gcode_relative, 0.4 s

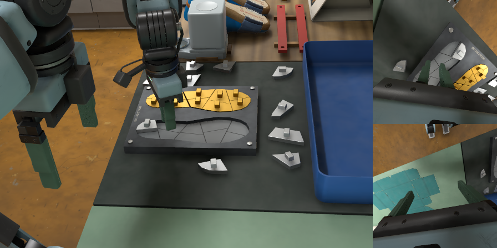R 424 -145 299, 0 0 -100, 0 100 0, 110. L 428 224 70, 0 0 -100, -51 86 0, 23. Base. Camera 715 -590 695, -23 77 -60, 97 23 -9

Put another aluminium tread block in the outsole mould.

T2 G91 G1 X41.9 Y-24.9 Z-5.6 A0.0 B-0.1 C-42.7 S22.8
